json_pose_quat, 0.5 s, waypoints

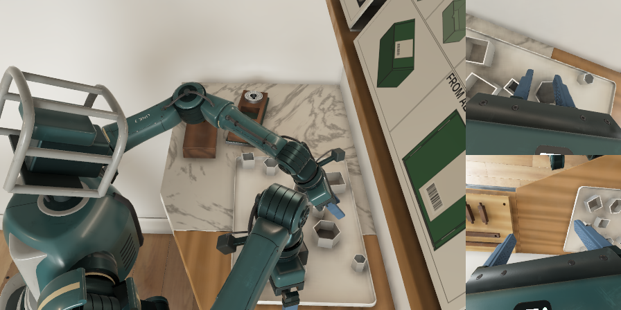R 370 -300 247, 0 0 -100, 0 100 0, 110. L 644 -10 86, 58 -12 -81, -18 -98 2, 38. Base. Camera 162 -763 986, 21 73 -65, 96 -27 0
{"right": {"position": [0.370, -0.300, 0.247], "rotation": [0.000, 0.000, 1.000, 0.000], "gripper": 0.110}, "left": {"position": [0.644, -0.010, 0.086], "rotation": [0.038, 0.947, -0.082, 0.308], "gripper": 0.038}, "base": [0.000, 0.000, 0.000]}

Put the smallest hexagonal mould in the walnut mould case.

{"left": {"position": [0.651, -0.132, 0.072], "rotation": [0.058, 0.935, -0.138, 0.320]}}
